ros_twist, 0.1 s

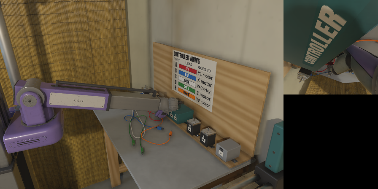R 761 193 51, -1 100 -2, -15 -2 -99, 0, tips 10 38 123, 16 62 122, 6 33 71, -8 29 65, -17 31 57. Base. Camera 253 -1021 716, 28 88 -39, 95 -32 -4

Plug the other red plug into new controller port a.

twist: {linear: {x: -0.025, y: 0.000, z: -0.001}, angular: {x: -0.35, y: 0.00, z: 0.10}}
gripper: {position: 0.000}
thumb: {thumb_x: 0.000, thumb_y: 0.000, thumb_z: 0.000}
index: {index_x: 0.000, index_y: 0.009, index_z: 0.000}
middle: {middle_x: 0.000, middle_y: 0.000, middle_z: 0.000}
ring: {ring_x: 0.007, ring_y: -0.001, ring_z: 0.018}
little: {little_x: 0.000, little_y: 0.000, little_z: 0.000}
cmd_vel: {linear: {x: 0.000, y: 0.000}, angular: {z: 0.00}}
